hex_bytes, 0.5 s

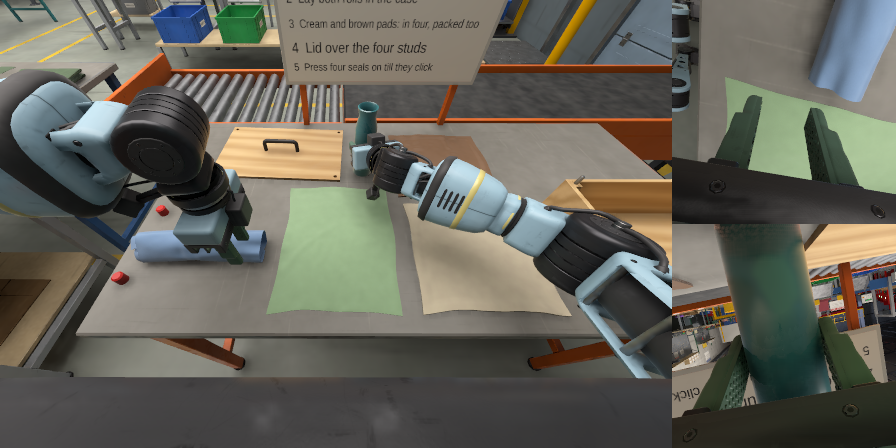R 74 383 552, -19 35 92, -98 1 -21, 54. L -165 345 213, 1 100 1, 0 -1 100, 36. Base. Head 0 53. Camera 477, 0 80 60, 100 0 0

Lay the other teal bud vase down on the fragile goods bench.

5EC8845C774D990650910800800800800800800AC0800800800800800
